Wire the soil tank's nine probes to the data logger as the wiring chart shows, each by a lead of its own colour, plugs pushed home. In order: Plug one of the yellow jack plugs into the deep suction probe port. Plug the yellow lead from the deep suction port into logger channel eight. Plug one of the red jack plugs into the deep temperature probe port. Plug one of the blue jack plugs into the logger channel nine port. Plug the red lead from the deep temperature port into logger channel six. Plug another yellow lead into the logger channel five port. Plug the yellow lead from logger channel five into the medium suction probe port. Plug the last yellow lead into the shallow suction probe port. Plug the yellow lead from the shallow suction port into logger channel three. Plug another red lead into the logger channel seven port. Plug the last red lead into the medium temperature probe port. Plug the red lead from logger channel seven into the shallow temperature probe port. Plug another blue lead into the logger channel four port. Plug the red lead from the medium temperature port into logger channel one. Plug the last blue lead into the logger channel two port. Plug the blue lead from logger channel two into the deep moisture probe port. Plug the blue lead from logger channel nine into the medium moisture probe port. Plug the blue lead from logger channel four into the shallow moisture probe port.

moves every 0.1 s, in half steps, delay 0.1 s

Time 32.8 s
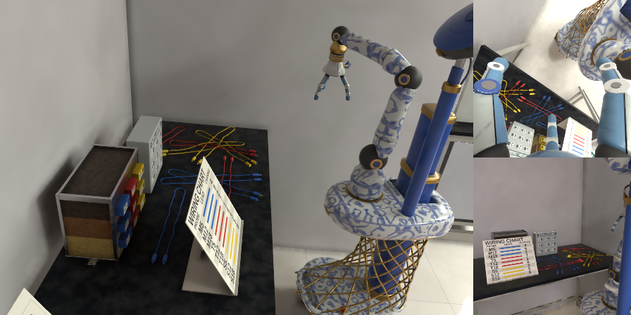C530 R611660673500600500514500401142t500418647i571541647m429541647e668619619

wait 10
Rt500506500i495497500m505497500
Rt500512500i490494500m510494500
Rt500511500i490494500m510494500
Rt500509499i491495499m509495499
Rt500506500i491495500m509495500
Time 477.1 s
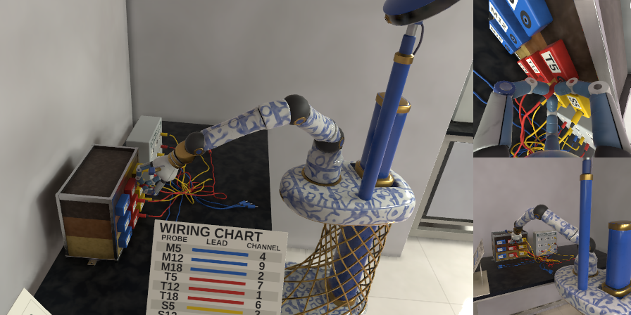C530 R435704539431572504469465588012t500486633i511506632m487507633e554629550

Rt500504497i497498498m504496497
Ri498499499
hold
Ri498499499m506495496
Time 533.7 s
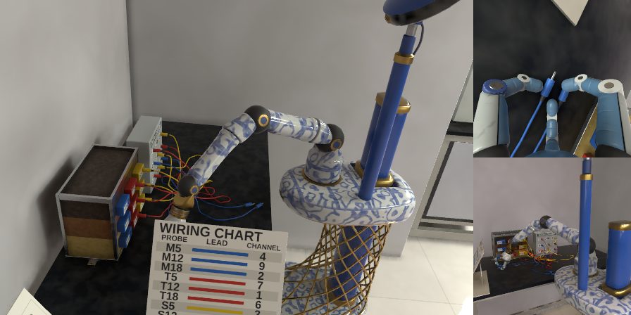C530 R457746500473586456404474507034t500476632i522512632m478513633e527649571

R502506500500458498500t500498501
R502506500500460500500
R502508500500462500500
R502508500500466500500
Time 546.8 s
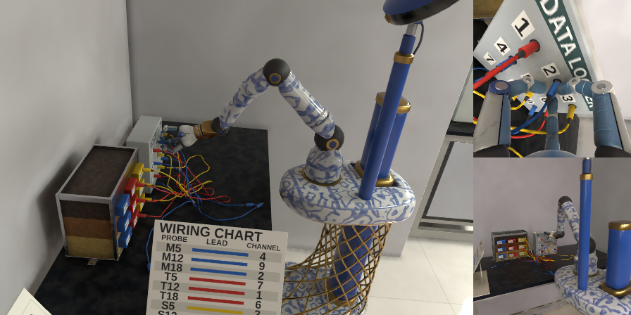C530 R439707622408538505486454588019t500482632i514508631m484510632e542617600

hold
hold
Rt500503501i498499501m502498501
Rt500505501i497498501m504498501
Rt500505500i496498500m504498500
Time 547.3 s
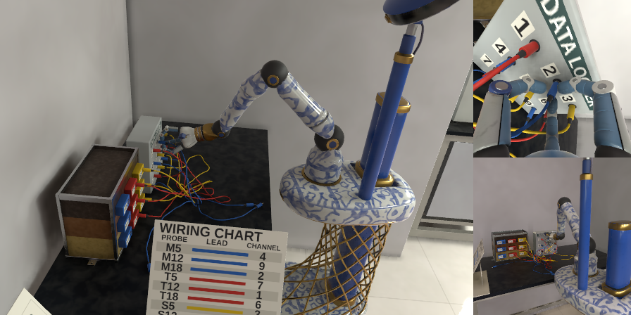C530 R439707622406534505488453588018t500483633i515508633m485509633e541618600

Rt500505500i495497500m505497500
Rt500505500i496497500m505497499
Rt500502498i496498497m505497497
Rt500510493i486492490m514492489
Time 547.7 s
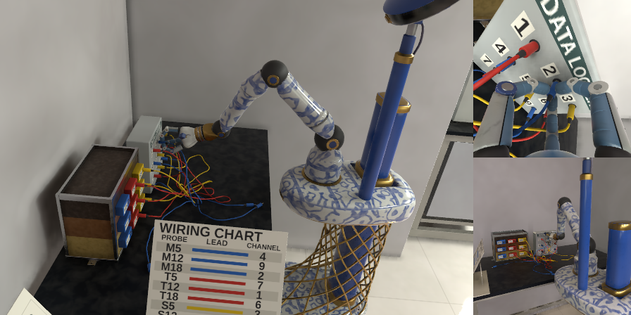C530 R439707622406534505488453588011t500488634i512507634m488507634e541618600

Rt500516487i479488481m521488480
Ri478488481m522488481
R494504500t500516487i477486479m523487479
R486504500t500516488
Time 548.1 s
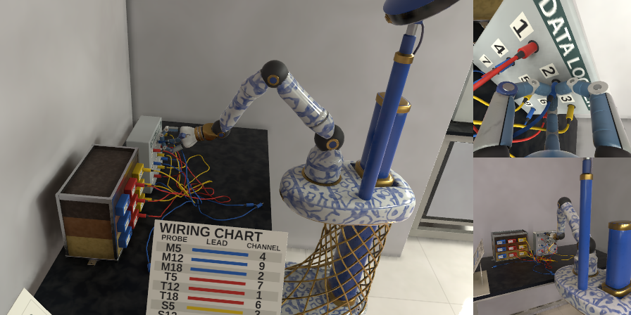C530 R439706622406534505488453588008t500490632i512507633m489507633e541618600

R480504500
R476506500
R470506500
R466504500
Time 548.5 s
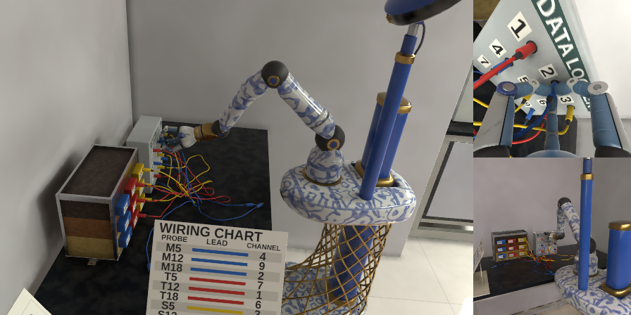C530 R438706623406534505488453588008t500490631i511507632m489506632e541618600

R464504500
R464504500
R464504500502498500500t500516489i478487483m523488481
R470504498t500516489i479488485m524489482
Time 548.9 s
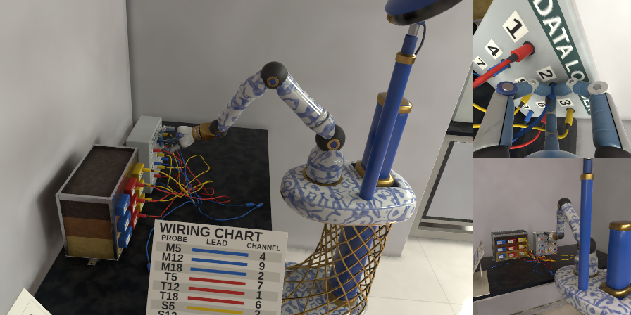C530 R436706623406534505488453588008t500489631i510506629m487504631e540620600

R482504498t500511493i486492492m518493488
R492504498t500500498i498499500m506500497
R498506498t500492501i507504504m496505501
R502504498t500491501i509505504m495506501
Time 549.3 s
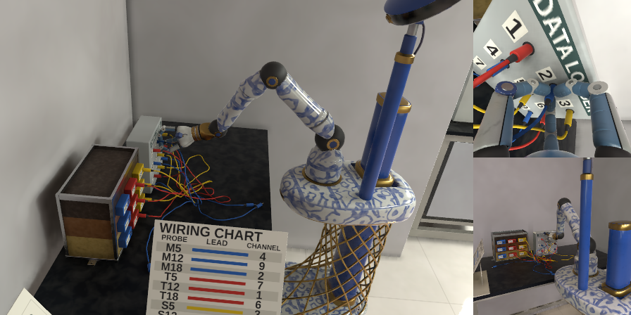C530 R436706623406533505488453587009t500488631i510506629m486504632e540619600

R502502498t500492502i509505504m495507501
Rt500497501i504502502m496505501
Ri501500500
hold
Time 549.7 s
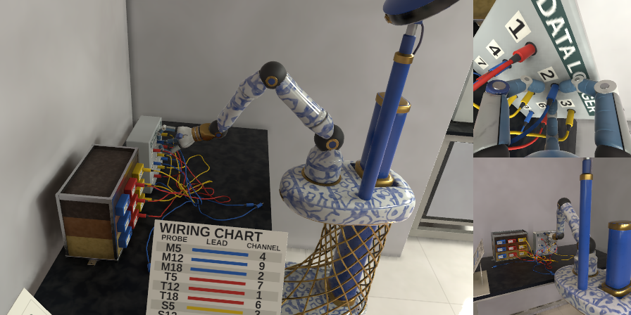C530 R436707622406534505488453587027t500479633i518511633m482511633e540619600

hold
R520492500
R540482500m501500500
R550464498498500500500
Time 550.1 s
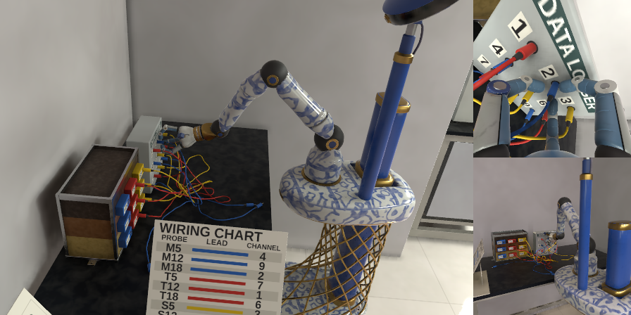C530 R439706622406534505488453587027t500479633i518510632m481512633e541618600

R550448498m501499500
R542430500m501498500
R532418500
R518426500
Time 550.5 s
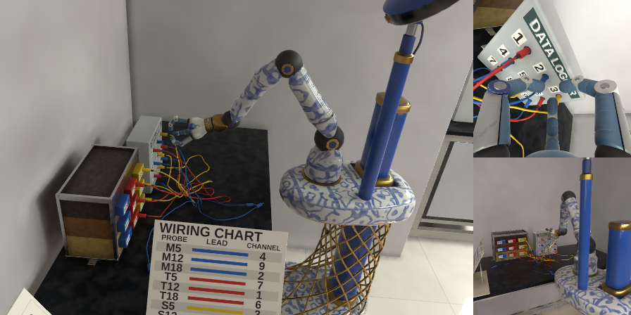C530 R449693622406534505488453587026t500479633i518510632m482511633e553608601

R506444500
R500468500
hold
hold
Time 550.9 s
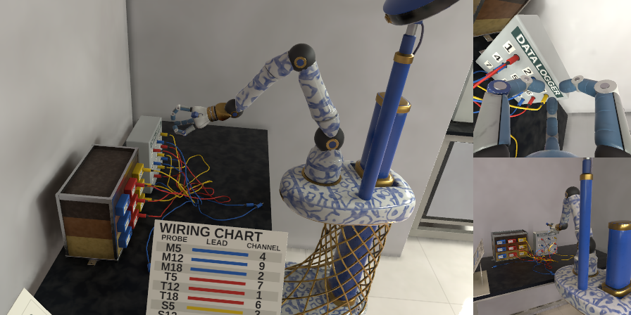C530 R450683622406534505487453587026t500479633i518510632m482510633e563602602

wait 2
B500501500
B501505500
B502512500
B504520500
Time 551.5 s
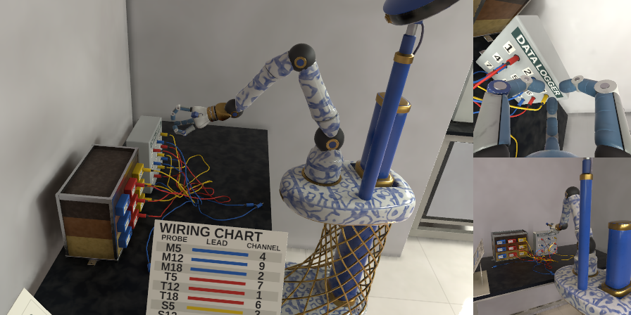C530 R450683621406534504487453588026t500479633i518510632m482510633e563602601

B506527500
B507535499
B508542499
B510549500
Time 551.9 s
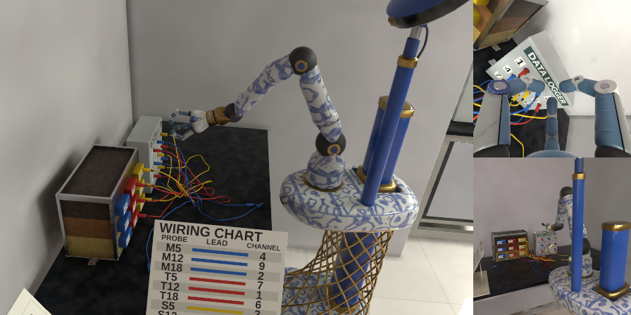C530 R450683608406534505487453588026t500479633i518510632m482510633e562602585

B511554500
B512557499
B512559499
B512561499
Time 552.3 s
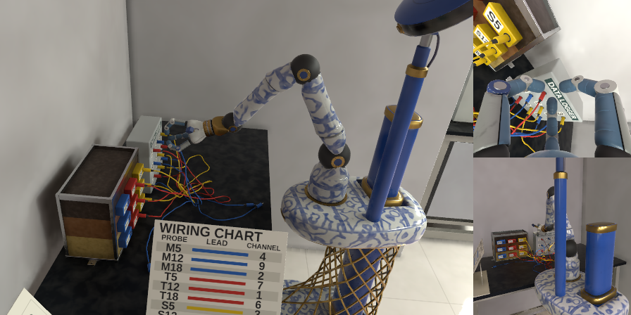C530 R449683587406534505487453587026t500479633i518510632m482510633e561602567

B512562499
B513561500
B512559500
B511555499
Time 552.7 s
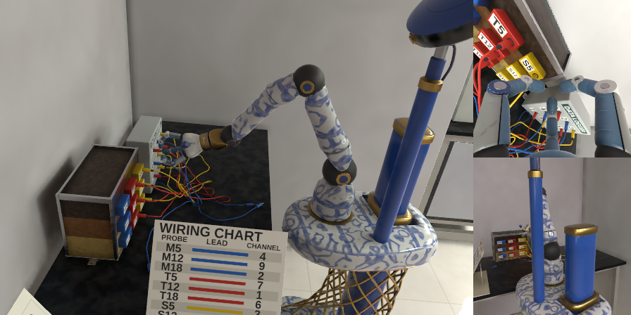C530 R447683557406534505488453587026t500479633i518510632m482510633e559602534

B510552499
B509546500
B508539500
B507532500
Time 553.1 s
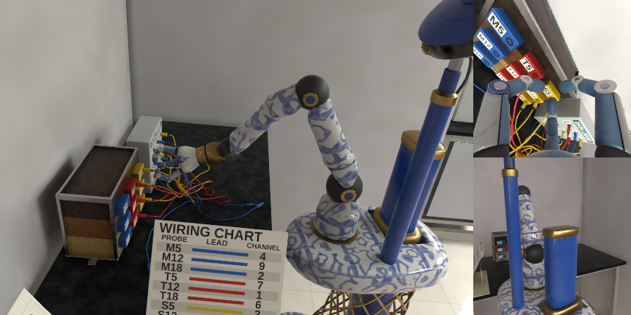C530 R446683538406534505488453587026t500479633i518510632m482510633e559602518

B505524500
B503516500
hold
hold
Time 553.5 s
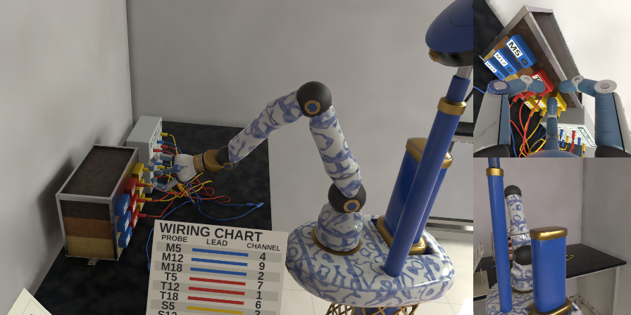C530 R445683527406534505488453587026t500479633i518510632m482510633e558602507

hold
hold
hold
hold
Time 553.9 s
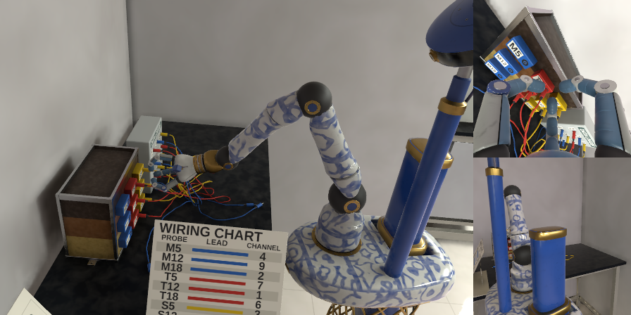C530 R445683527406534505488453588026t500479633i518510632m482510633e558602506

R510510496500490496500
R520522488500478492500
R530534482502468486500
R536544476504458482500
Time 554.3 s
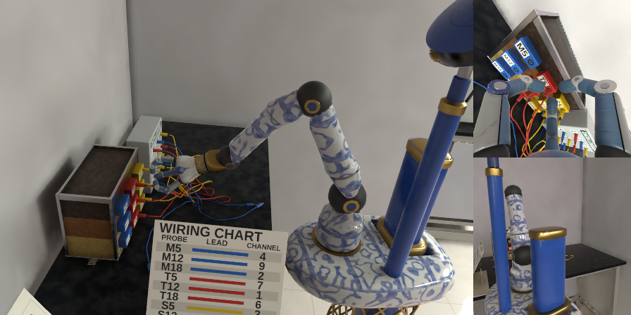C530 R447686525407536498480454586026t500479633i518510632m482510633e558602508

R542550472506450480500
R546554471506446478500
R546556469508444478500
R542556470510446478500
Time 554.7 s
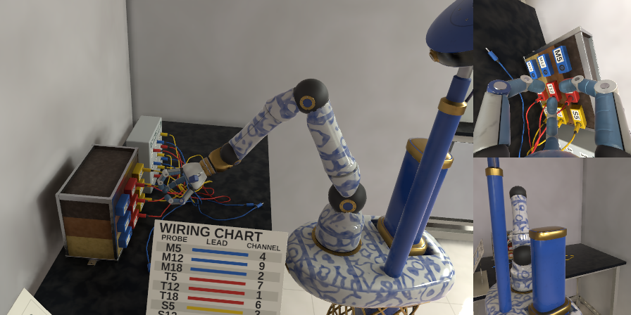C530 R456696518418549470447456572026t500479633i518510632m482510633e557603515

R532556470514446480500
R522556470516444480500
R508556468516444482500
R496556466518444484500
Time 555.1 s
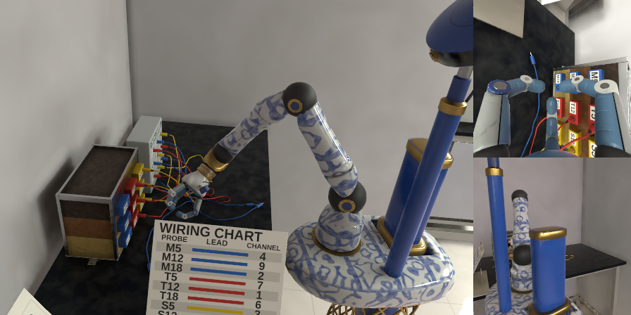C530 R464709510447564445415461536026t500479633i518510632m482510633e546611519

R484554466520446486500
R474554468520446488500
R468552466520448492500
R466554464522448494500
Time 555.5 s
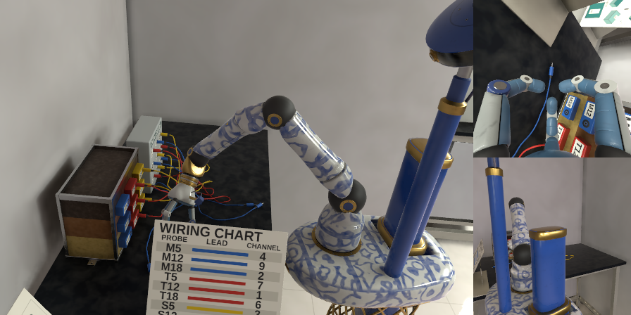C530 R462720503474574438406467500026t500479633i518510632m482510633e536620517

R470548466520452496500
R474542472518458500500
R480532478514468502500
R486522482510478500500
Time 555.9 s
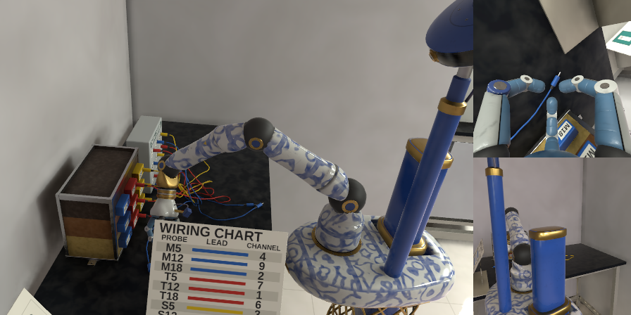C530 R456731497498583445412473462026t500479633i518510632m482510633e524634511

R494512492506488500500
R498504498
hold
R500498500
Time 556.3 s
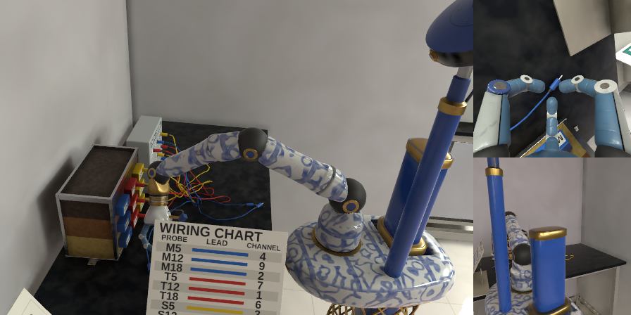C530 R455735494504586449417475451026t500479633i518510632m482510633e521639508

R498502498
R488516486500494502500
R478530476500486502500
R474542472500482500500
R478546474498484500500
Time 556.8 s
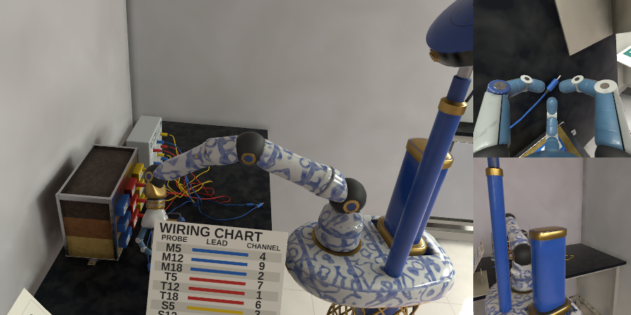C530 R452738492506586449419474447026t500479633i518510632m482510633e519644507

R486540482
R494532494500498502500t500503500i498499500m503499500
R500520500t500505500i496498500m505498500
R500508500t500505500i496498500m505498500
